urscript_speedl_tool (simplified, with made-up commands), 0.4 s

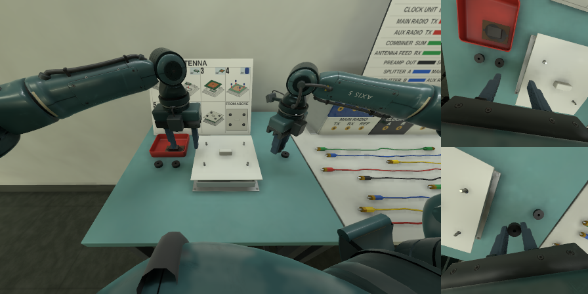R 185 318 350, 0 100 0, 80 0 60, 27. L -107 288 333, 0 100 0, 100 0 0, 56. Base. Head -16 42. Camera 1194, 0 67 74, 100 0 0

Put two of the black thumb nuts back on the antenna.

right: speedl(in_tool([0.000, 0.000, 0.000, 0.00, 0.00, 0.00]), a=5)
right: rq_move(209)
left: speedl(in_tool([-0.002, -0.209, 0.021, 0.01, 0.01, -0.02]), a=5)
left: rq_move(124)
set_base([0.000, 0.000, 0.000])
set_head([0.00, 0.00])
